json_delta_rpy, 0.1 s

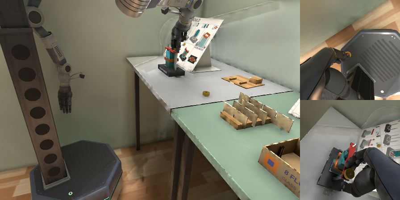R 521 -234 937, 0 -1 -100, 40 92 -1, 35, tips 16 22 125, 24 72 126, 6 72 125, -10 41 66, -21 39 59. L 42 153 564, -16 -71 -69, 2 -70 72, 96, tips 15 12 123, 21 -106 124, 4 -106 125, -13 -107 122, -28 -104 102. Base. Camera -106 -953 1109, 50 75 -43, 84 -55 1

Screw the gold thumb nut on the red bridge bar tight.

{"right": {"position": {"x": 0.8, "y": -0.4, "z": 0.4}, "rotation": {"roll": 0.1, "pitch": -0.1, "yaw": 11.3}}}
